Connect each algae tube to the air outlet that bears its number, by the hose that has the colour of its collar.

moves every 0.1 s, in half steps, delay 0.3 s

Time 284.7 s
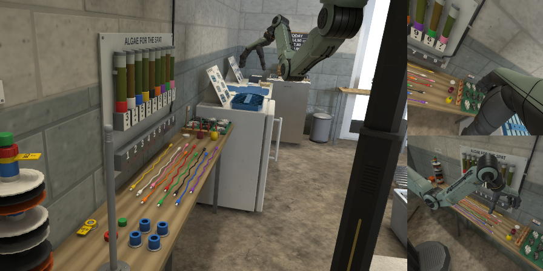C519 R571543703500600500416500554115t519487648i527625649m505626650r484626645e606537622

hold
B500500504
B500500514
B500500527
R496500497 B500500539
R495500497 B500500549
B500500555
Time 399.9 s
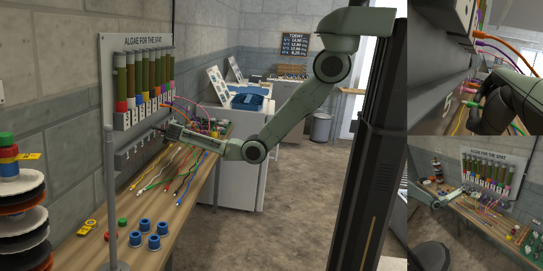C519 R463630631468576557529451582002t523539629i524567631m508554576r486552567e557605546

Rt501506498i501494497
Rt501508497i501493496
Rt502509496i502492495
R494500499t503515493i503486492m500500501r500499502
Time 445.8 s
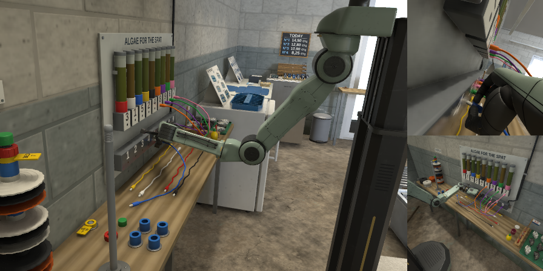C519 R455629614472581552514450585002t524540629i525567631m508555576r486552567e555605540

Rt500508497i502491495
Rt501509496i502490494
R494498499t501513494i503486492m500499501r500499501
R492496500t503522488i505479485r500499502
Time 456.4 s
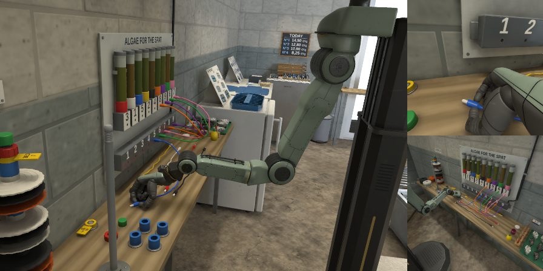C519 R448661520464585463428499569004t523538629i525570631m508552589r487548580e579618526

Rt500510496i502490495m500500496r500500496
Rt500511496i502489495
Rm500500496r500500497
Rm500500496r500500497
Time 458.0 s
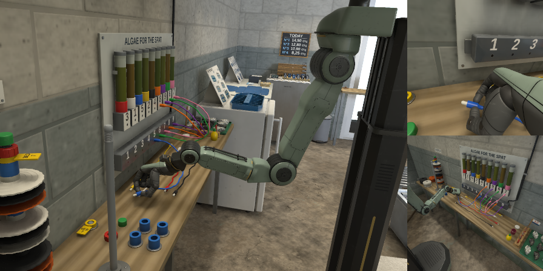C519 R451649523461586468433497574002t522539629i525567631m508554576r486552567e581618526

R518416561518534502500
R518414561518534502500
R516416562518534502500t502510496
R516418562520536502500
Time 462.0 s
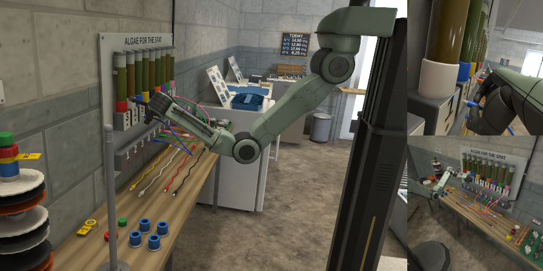C519 R450591579463578551523455586001t522540628i525567631m508554575r486552567e545599526

R484498499501504504500t504525486i505475482
R484500501501506506500t505525486
R481500502503506507500m500500499r500501500
R477500503503506507500
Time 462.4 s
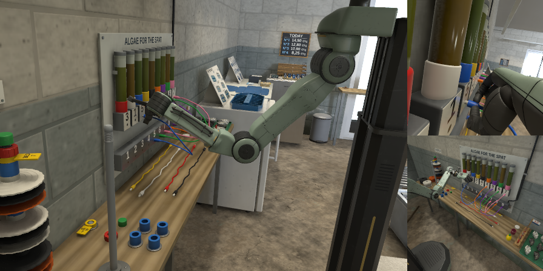C519 R449590579463577551524454586000t522541628i525567631m508554576r486551568e545598526

R475500503501506506500t505525486
R477502503501504506500
R479502504
hold
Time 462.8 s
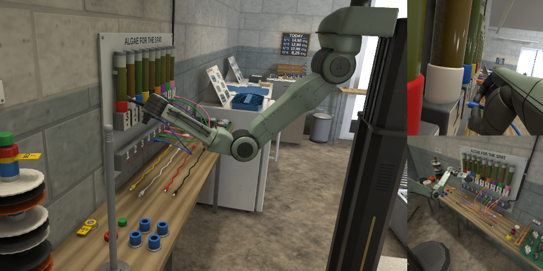C519 R448590579462575554530455584000t519541628i524567631m508554576r486552568e543596525

hold
hold
R483502503
R481502504
R481502504500500500500
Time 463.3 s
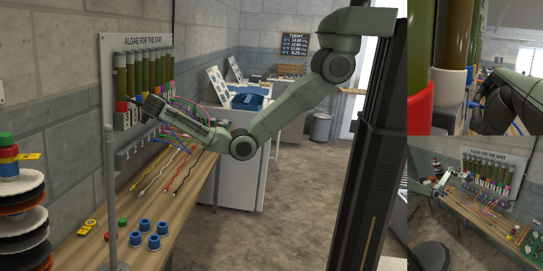C519 R446590579461574555532455583000t517541628i524567632m508554575r486552568e542595525

R483504503
R491502502
R500502500
R504502499
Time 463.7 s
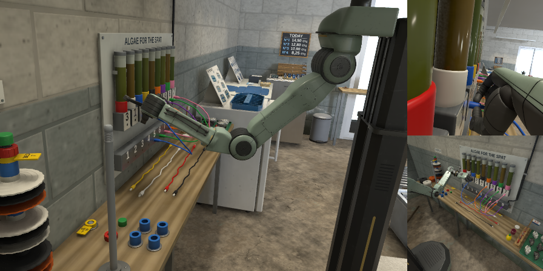C519 R446590579461574555533455583000t517542628i524567632m508554575r486552568e541595525

R504502499
hold
Rt506522487i505477484r500500499
Rt507525485i506475482
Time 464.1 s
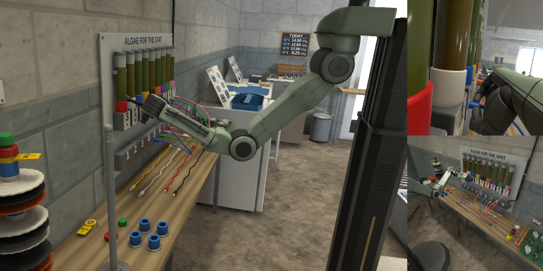C519 R447590579461574555532455583000t518541628i525567632m508554575r486552568e542596525

hold
Rt505519490i504481488
Rt502507497i502493496
R500500500t500499500i501500500
Ri500501500
R502500498500498500500t500499500
R517488489500492500500t500499500i499501500
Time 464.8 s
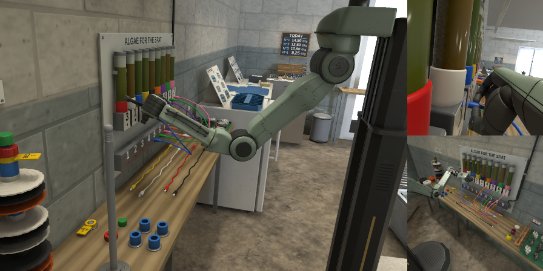C519 R447590579461574555532455583001t519541628i525567632m508554575r486552567e542596525

R531472480500484500500t500497499i499503499
R534458472502478500500t501494500i499508499m500499504r500498504
R531456470500476500500t502492501i499510499m500499507r500497507
R526466465498472500500t503491501i499510500m500500507r500498509
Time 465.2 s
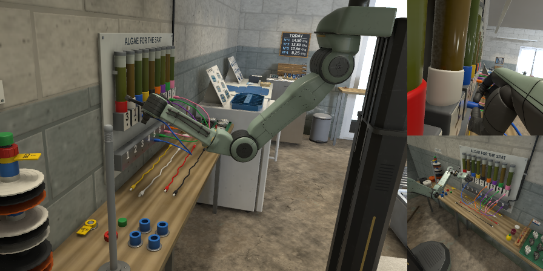C519 R448589578460574554530455584003t519539628i525569632m508554575r486552567e544597525

R523482460498468498500t502495500i499506499m499500507r500499507
R524500454497464495500t501499500m499500507r500499505
R527516450497464495500t501502500
R529528451495464495500m500500503r500500502
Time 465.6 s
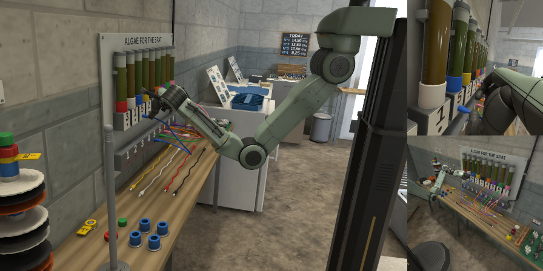C519 R455580569449575543511456589018t521529629i523581631m508553583r487549575e554605523

R529536451495464493500
R528544453495464493500
R528552453495464495500
R530562455493464494500
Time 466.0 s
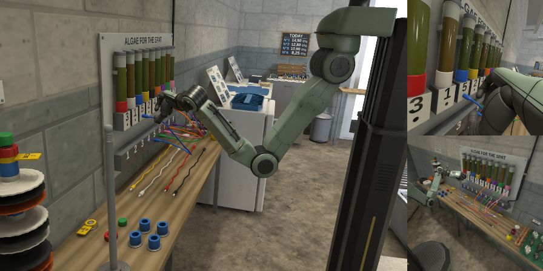C519 R461584558443578526484458589018t522530629i523583630m508553589r487548579e567613523

R529568457493464494500
R529576459495464495500
R529580459495464495500
R528580463493462494500
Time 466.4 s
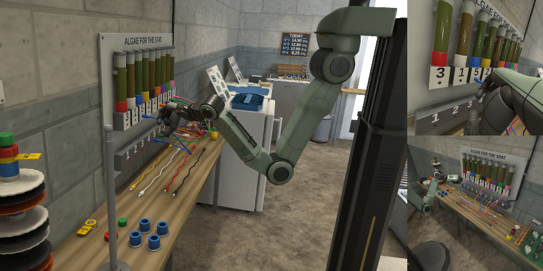C519 R466595548442581510461462584018t522531629i523583630m508553589r487549580e579618525

R525578468493462494500
R524576474493464492500
R521574478493464492500
R518568483491464492500
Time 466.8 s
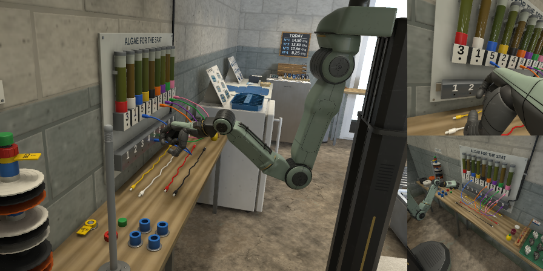C519 R473612538446583491438467571018t522531629i523583630m508553589r487549580e598622527

R517564489491464492500
R515558497491464492500
R514556503491466492500
R512556509494466491500
